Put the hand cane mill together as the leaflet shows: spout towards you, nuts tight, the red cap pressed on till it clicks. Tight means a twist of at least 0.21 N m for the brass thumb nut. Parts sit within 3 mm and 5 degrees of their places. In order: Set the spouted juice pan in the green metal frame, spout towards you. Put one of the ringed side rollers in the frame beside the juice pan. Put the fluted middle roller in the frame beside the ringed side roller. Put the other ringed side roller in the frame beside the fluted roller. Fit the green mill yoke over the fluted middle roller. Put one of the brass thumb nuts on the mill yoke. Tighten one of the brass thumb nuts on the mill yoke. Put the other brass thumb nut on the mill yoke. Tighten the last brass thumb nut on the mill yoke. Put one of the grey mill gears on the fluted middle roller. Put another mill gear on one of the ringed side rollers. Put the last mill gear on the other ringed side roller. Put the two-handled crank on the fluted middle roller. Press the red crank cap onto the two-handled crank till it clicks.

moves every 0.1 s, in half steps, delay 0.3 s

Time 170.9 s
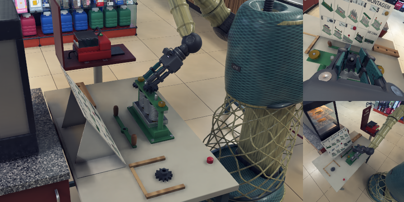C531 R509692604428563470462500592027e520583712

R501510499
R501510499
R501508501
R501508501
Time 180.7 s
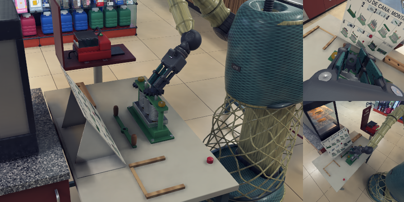C531 R514688590440565454438499579027e518584712

R501510499
R501510499
R500508500
R500508500
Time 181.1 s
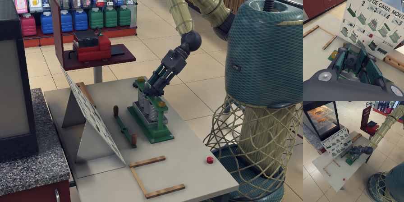C531 R514689590440565454438499579027e518585712

R501510501
R501512501
R500510500
R501510499
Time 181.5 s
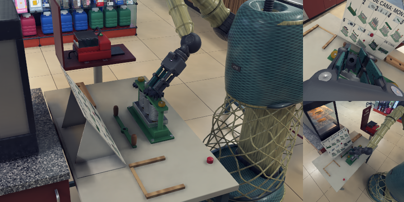C531 R514691590440565453438500579027e517586711

R501510499
R501510501
R501508501
R500508500
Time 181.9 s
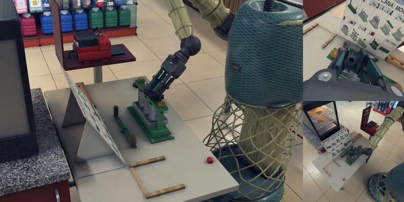C531 R514694590440565454438499579027e516587709

R501510499
R503510500
R500498500
R500498500
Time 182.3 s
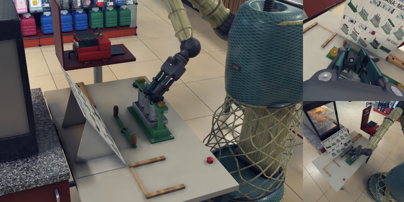C531 R514696590440565454438500579027e515589708

hold
hold
hold
hold
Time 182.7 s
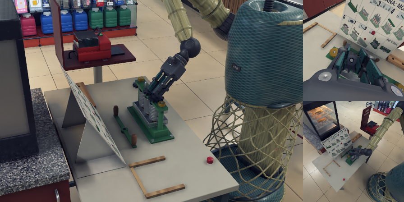C531 R514696590440565454438500579027e515589708

R501500501500500500519
hold
hold
R501500499
hold
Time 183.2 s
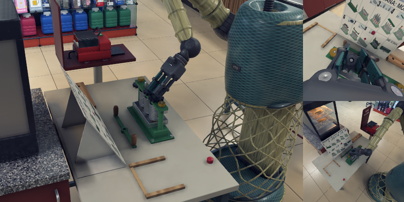C531 R514696590440565454438500579039e515589708

hold
R500494500
R500486500
R500476500
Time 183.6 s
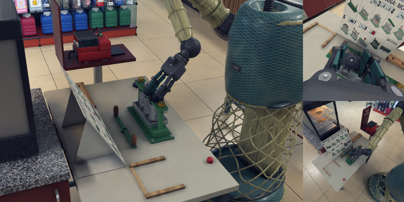C531 R514696590440565454438499579046e515589708

R500466500
R498456504
R494452511500504500500
R487446528501512499500
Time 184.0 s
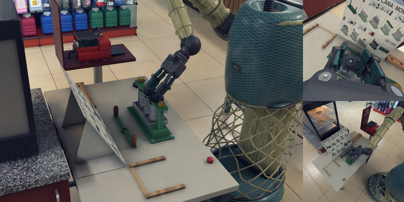C531 R514692590440565454438499579046e516587710

R481448544500522497503
R476460560500530497500
R473478572503534497505
R475492577504536496500
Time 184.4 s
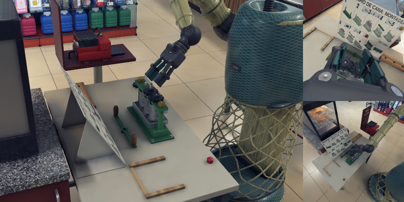C531 R512682595438566457443500582046e520582716

R476502578503538495507
R477512585502540496500
R477518591502542496505
R478522589502540496500
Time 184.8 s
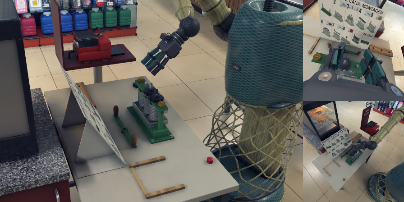C531 R507677610431568474465500594057e523578725

R481524590502538496507
R482526594502540496500
R483530598502542496505
R486534596502540496500
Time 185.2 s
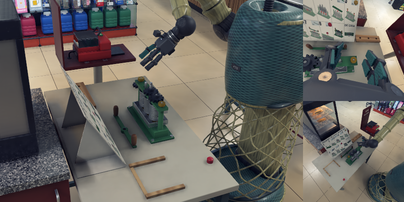C531 R502681629430571495494501600069e524577731

R487538590502536496500
R488548586500534497500
R490560582500532497500
R490570579499532496500
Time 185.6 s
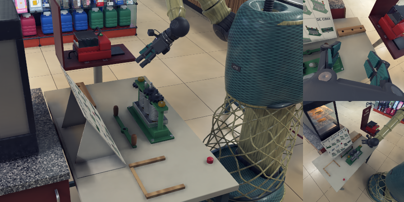C531 R499688650434573515522501597078e523578738

R490574579499532496503
R493572579500530497500
R493570573500526497500
R493568570499520499500
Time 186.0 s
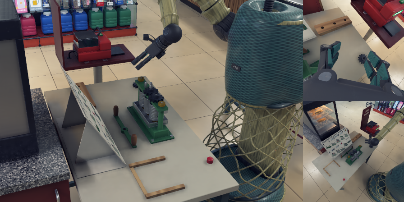C531 R497701667441575529545501589078e519583744

R494562565500512500500e471540531
R495544548e480530526
R498526528
hold
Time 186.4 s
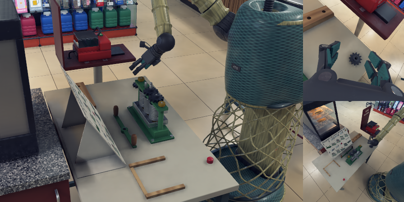C531 R495717684448577538560500580081e512591748

R501500501
hold
R500500500
R500502500500500500487
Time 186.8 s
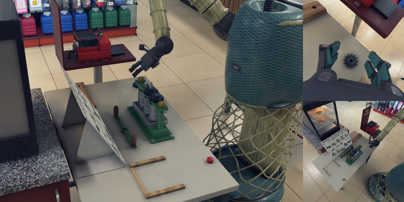C531 R494722689448576539560500580081e510595752

R500512503
R500524508500500500477
R498538513
R497548511
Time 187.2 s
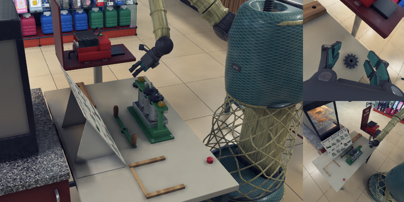C531 R494722689448576539560500580069e510595752

R498546507
R501538501
R501524499
R501514499
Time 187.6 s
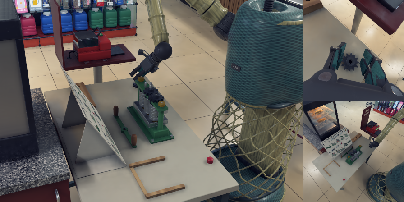C531 R494731692449576539561500580052e506599750

hold
hold
R500498500499500499463
R500500500
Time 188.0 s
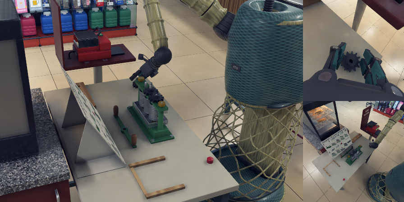C531 R494736692448576539561500580052e503603747

hold
hold
hold
hold
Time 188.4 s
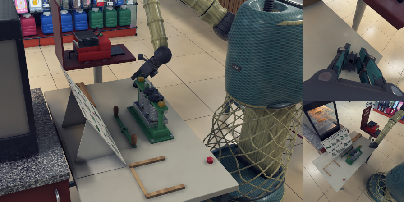C531 R494736692449577539561500580027e503603748

R501496499
R501490499
R500480500
R500470497
R501462489501498501500
R497456476501492501500
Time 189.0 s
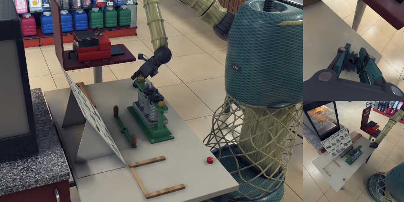C531 R494735692449577539561500580027e503603748

R494444457500484500500
R493434442500478500500
R493432436500474500500
R492436434500472500500
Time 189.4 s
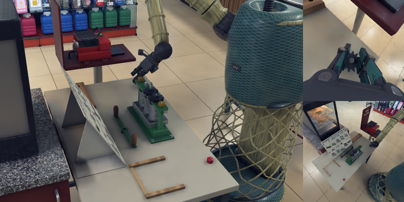C531 R493728689448577537558500581027e507598750

R492434432500470500500
R494430430500468500500
R496434433500468500500e521480511
R498436438500470500500
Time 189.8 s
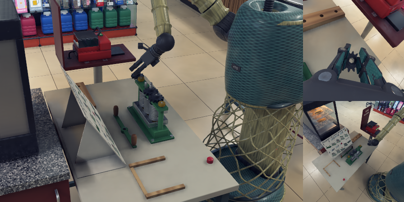C531 R491714676442577527542500591027e513590749

R499438439500470500500
R500436438500470500500
R505434434499466501500
R507434427499462501500
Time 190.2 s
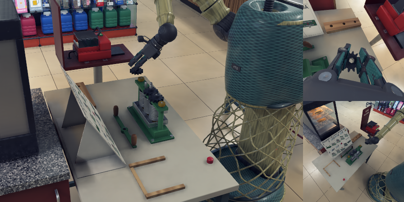C531 R490700661437577513520500598027e518585750

R510446424500458500500
R513460421499456499500
R520478420499452499500
R524490419500448500500
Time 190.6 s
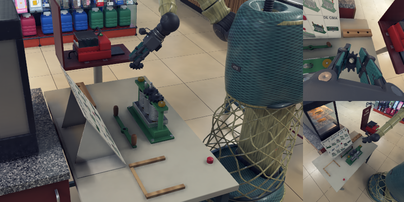C531 R491686647436577497494500600027e522582752

R528500426500450500500
R532508434499456499500
R531524448499470499500
R529536460499482499500
